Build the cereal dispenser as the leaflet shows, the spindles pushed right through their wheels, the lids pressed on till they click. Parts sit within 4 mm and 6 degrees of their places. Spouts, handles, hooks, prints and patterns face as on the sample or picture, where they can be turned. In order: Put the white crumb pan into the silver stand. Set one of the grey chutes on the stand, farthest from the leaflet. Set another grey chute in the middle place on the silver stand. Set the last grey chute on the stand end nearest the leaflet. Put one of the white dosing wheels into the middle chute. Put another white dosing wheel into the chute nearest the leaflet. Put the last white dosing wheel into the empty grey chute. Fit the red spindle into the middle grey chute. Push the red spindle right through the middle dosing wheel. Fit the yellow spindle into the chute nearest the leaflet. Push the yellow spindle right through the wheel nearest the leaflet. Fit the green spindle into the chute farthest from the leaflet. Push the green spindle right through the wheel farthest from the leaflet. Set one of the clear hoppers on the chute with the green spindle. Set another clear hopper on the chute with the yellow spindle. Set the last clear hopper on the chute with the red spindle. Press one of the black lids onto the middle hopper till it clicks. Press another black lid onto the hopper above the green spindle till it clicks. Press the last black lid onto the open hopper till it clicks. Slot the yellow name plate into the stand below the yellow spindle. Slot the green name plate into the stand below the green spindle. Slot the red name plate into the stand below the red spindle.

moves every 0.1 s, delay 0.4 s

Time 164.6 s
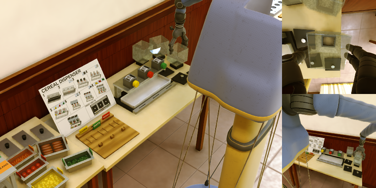C537 R570844845500600500576500566106t500433677i515561678m485562678e650694805

R487447480499498500500e506477501
R483450474499497499500
R479455469499497499500
R477458467500497500500
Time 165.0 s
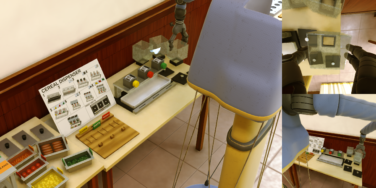C537 R569834844499600501575500566105t500434677i515561678m485561678e654690805

R475461464499497500500
R474462461499497500500
R473465460
R472466459499497500500e482487503
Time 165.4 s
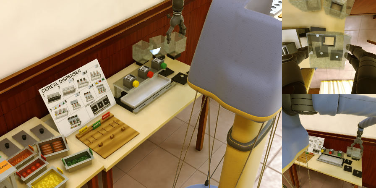C537 R562814833499600500573500569105t500434677i515561678m485561678e657681805

R472468458499497500500
R472469458499497500500
R471473457499497499500e474490503
R471477457e468481502
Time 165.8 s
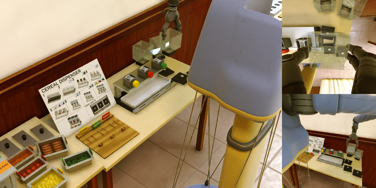C537 R552800818499600500570501571105t500434677i515561678m485561678e655677806

R473487461499498500500e469482501
R478497467
R487510478
R495518489500499500500
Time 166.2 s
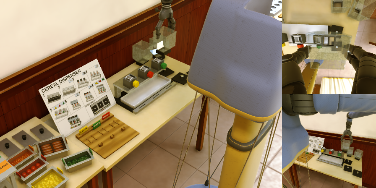C537 R540788800499600500567501574105t500434677i515561678m485561678e646671807

R500515497
R500506499
R501501498
hold
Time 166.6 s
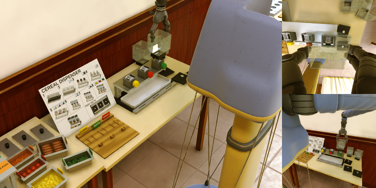C537 R532789789499600500566501575105t500434676i515561678m485561678e634667807

R500498498
hold
hold
hold
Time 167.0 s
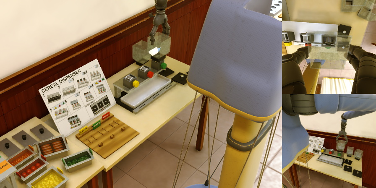C537 R532793789499600499565501576105t500434676i515561678m485561678e633670807

R500499498
R500501498
R499502498500500499500
R499502498
R499501498500500499500
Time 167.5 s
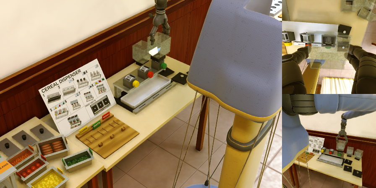C537 R532793789499600500565501576105t500434676i515561678m485561678e633670807

R499501499
R499502499
R500503498
R500504498
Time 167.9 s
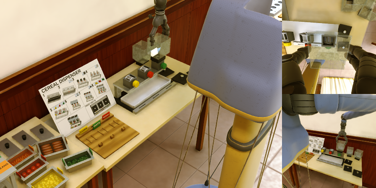C537 R532795789500600499565501576105t500434676i515561678m485561678e631670807

R500504498
R500504498
R500503498
R500502499
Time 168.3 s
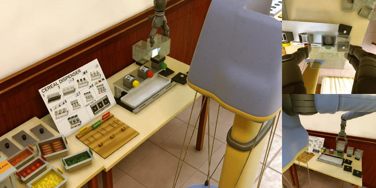C537 R531796789500600499565501576105t500434676i515561678m485561678e630671807

hold
hold
Rt500513501i500490500m500490500
R500499498t500504500i500496500m500496500
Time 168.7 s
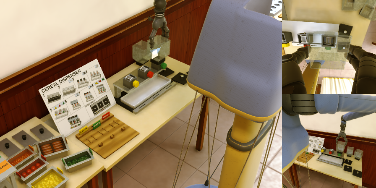C537 R531799789500600499565500576105t500434676i515561678m485561678e630673807

R500496498t500499500i500501500m500501500
R500493498t500498500i500502500m500502500
R500486499t500497500i500503500m500503500
R500481498t500496500i500504500m500504500
R501480498t500492500i500510500m500510500
R501482498t500495500e500490499
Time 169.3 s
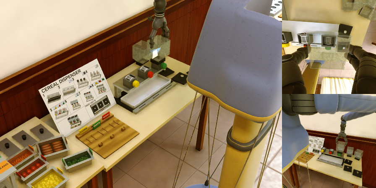C537 R531798789500600499565500576108t500432676i515562678m485562678e630673807

R500488499500500499500t500498500e498493500
hold
hold
hold
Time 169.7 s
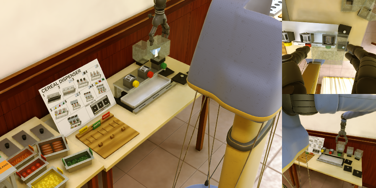C537 R531792789500600499565501576117t500427676i515567678m485567678e631670807

R500487499t500498500i500502500m500502500
R499476501i500503500m500503500e502481499
R496473508t500498500e498474498
R492478517e494481498
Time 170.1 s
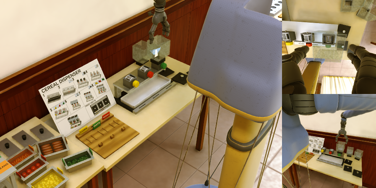C537 R531790789501600499565500576125t500425676i515573678m485573678e631668807

R488491528e491493499
R486506536501500500500
R485519539502499502500
R485525539504499504500
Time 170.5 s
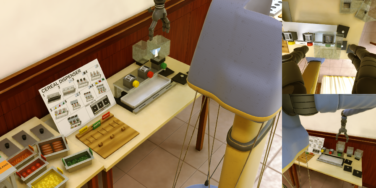C537 R531783791500600500565500576129t500423676i515575678m485575678e631661806

R486529537506499506500e500524502
R486530537507499508500
R487533535507499509500
R487534534507499509500
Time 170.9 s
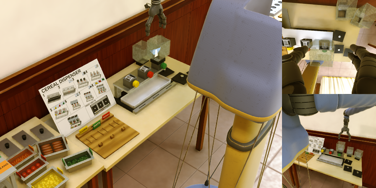C537 R526783803500600500565500576130t500423676i515575678m485575678e627661806

R487535534507498508500
R487535534507498508500
R487536533506499506500
R487537534504500504500
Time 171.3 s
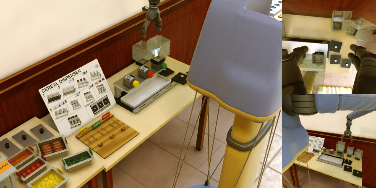C537 R518797821491599507564500577130t500423676i515576678m485576678e626669807

R486537533502500503500
R487536531
R491531522
R494525514e477515495
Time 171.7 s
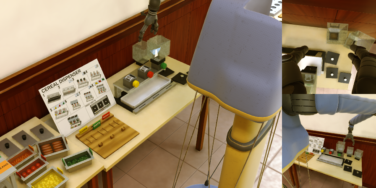C537 R513813836482597514562500579130t500423676i515576678m485576678e624679806

R498515506e484507496
hold
hold
hold
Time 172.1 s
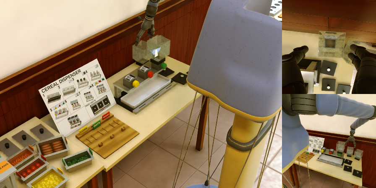C537 R507828849480597515562501579130t500423676i515576678m485576678e614688805

R501510501501500500500t500506500i500496500m500496500
R500522503t500507500i500495500m500495500
R500527502
R499523500i500495500m500495500
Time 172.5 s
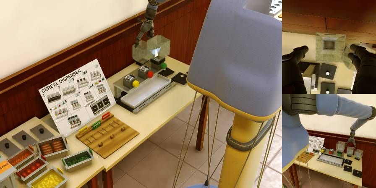C537 R507832851480597515562501579130t500423676i515576678m485576678e611689804

R501515499i500495500m500495500
R502507499i500495500m500495500
R501501499t500502500i500495500m500495500
R500499498t500503500i500495500m500495500
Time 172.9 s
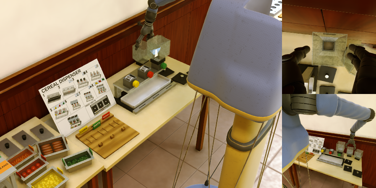C537 R506840852480597516562500579120t500429676i515571678m485571678e608694803

Rt500504500i500495500m500495500
Rt500504500i500495500m500495500
Rt500500501i500499500m500499500
Rt500506501i500495500m500495500
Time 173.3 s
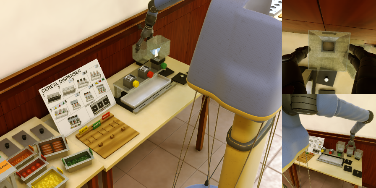C537 R507845853480597516562500579113t500430676i515566678m485566678e607697802

Rt500512501i500491501m500491501
Rt500517501i500488501m500488501
R500497498i500488501m500488501
R499489497t500517500i500486500m500486500
R498480494
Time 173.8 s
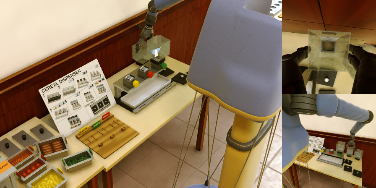C537 R507845852480597516562500579108t500433677i515563678m485563678e607697802

R493473482
R488472468500501500500
R483470458
R481471453
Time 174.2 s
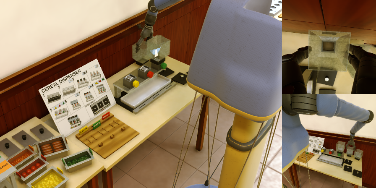C537 R506844852480597516562500579106t500434677i515562678m485562678e607696802

R481472452
R482473452
R484473452e489487499
R484472451499501500500
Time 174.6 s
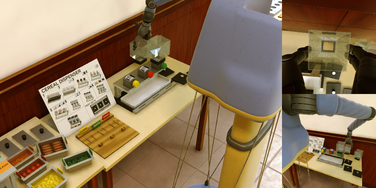C537 R501832839479596517563500578106t500434677i515562678m485562678e609690804

R486472450
R487472450
R488472450
R489472450
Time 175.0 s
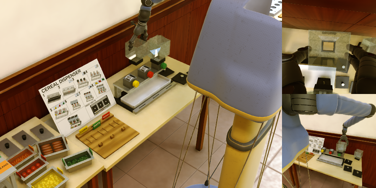C537 R495822822479596517563500578106t500434677i515562678m485562678e607684804

R490472449500501499500
R492473449e480488495
R493472449e480488496
R495472449e481487495
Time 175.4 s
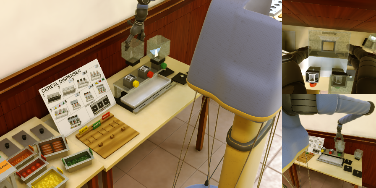C537 R489810799479596517563500577106t500434677i515562678m485562678e603679803

R497473448e481489494
R497472449e480487493
R499473449e478489492
R501474448499501499500e477488491
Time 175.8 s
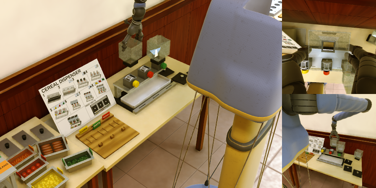C537 R486799778480596517564500577106t500434677i515562678m485562678e596673801

R502478447e476489490
R502485448e473493488
R502500455
R501515468500500500500
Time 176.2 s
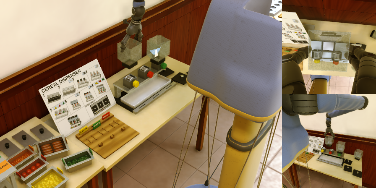C537 R485788757480596517564500577106t500434677i515562678m485562678e587667798

R501524482
R501525492
R501516497
R501506497
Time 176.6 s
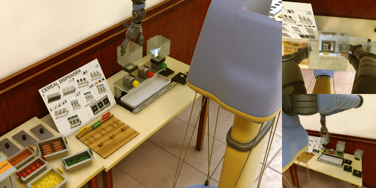C537 R486785737480597517565500576106t500434677i515562678m485562678e576664793

R500500498
R500500498
hold
hold
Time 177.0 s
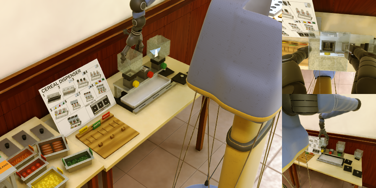C537 R486794735480597517565500576106t500434677i515562678m485562678e572671792

hold
R500499498
R499500497500501500500
R498502497
R499503497
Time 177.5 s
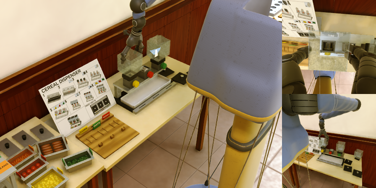C537 R486795734480597517565500576106t500434677i515562678m485562678e572672792

R500504498
R501504498
R501504498
R500504498
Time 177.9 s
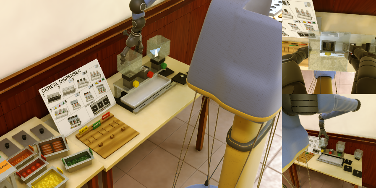C537 R486796734480597517566500575106t500434677i515562678m485562678e572672791

R500503498
hold
hold
hold
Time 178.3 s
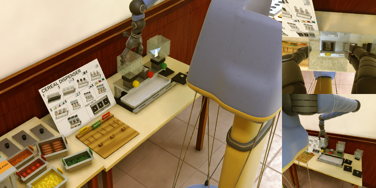C537 R486798734480597517566500575106t500434677i515562678m485562678e571674791

Rt500512500i500489500m500489500
R500497499t500504500i500496500m500496500
R500495499t500499500i500501500m500501500
R500491498t500498500i500502500m500502500
R501485498t500497500i500504500m500504500
R500479498t500496500i500504500m500504500e500485500
R500477498t500492500i500509500m500509500e501483500
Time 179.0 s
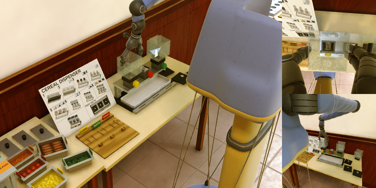C537 R486799734480597517566500575106t500434676i515562678m485562678e571675791

R499478498t500495500e503488501
R500488499500500499500
hold
R501499499
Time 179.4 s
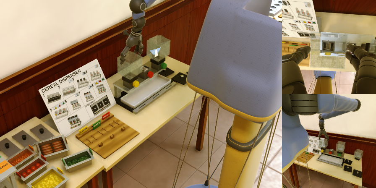C537 R486794734480597517566500575113t500430676i515566678m485566678e572671791

hold
R500496498t500497500i500503500m500503500
R500486498500502500500e498476497
R501473499499505499500t500498500e496463494
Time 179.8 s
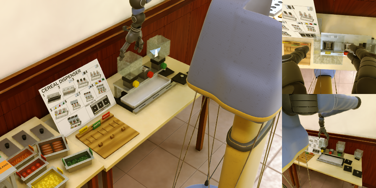C537 R486789734481597517566500575125t500426676i515573678m485573678e572667791

R502457500499508498500e503463497
R504448503498511498500e509467499
R509445509497513497500
R514446514497514497500e523467504
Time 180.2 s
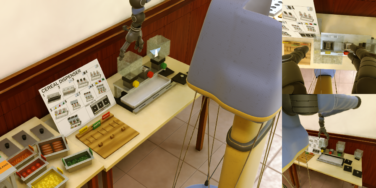C537 R486787734481597517566500575129t500423676i515575678m485575678e571663791

R521456521497514497500e529461503
R528465527497514497500e537463505
R534480533496515497500e543470507
R538494538496516497500e546485511
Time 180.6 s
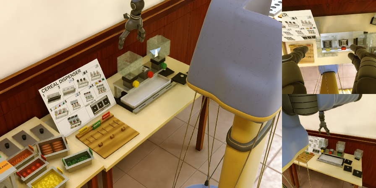C537 R488767736486598517577500564130t500423676i515576678m485576678e575647790

R538507538496516498500e545504515
R538516537496516498500e544516517
R536523536496516498500
R534525535496516498500
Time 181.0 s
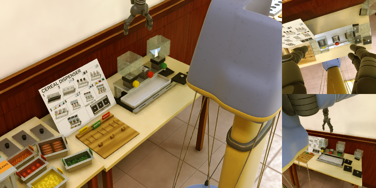C537 R499753748492599514588500547130t500423676i515576678m485576678e590632792

R531527536496516499500
R529528538496517499500e538525511
R526529540496517500500e536525509
R523528541496517500500e533530508
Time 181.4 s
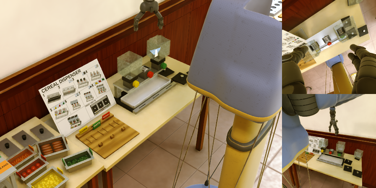C537 R515759764497600509597500525130t500423676i515576678m485576678e608636799

R521529544496517500500e531532507
R517529545496517501500
R514529545496517501500
R513529546496517501500
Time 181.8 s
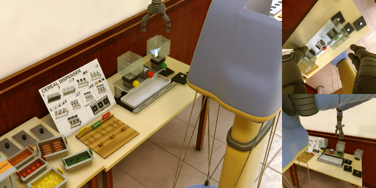C537 R525770779500600503600500504130t500423676i515576678m485576678e624646804

R511529547497517502500
R509528547497517502500e510520502
R507527546497517502500e503518502
R506527547497516503500e500520501
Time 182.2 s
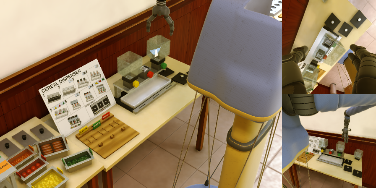C537 R534784800499600495597500477130t500423676i515576678m485576678e635658806

R504528547498516503500e496522501
R504528549498516503500e492522502
R501527548498515503500
R501527548498515503500
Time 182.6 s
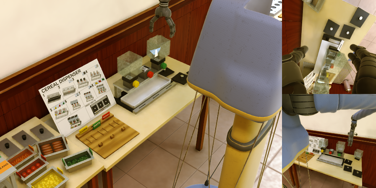C537 R538797820495599489588499453130t500423676i515576678m485576678e639666807

R499527547499514503500
R499527547499514504500
R498527546499513504500
R498527545500513503500
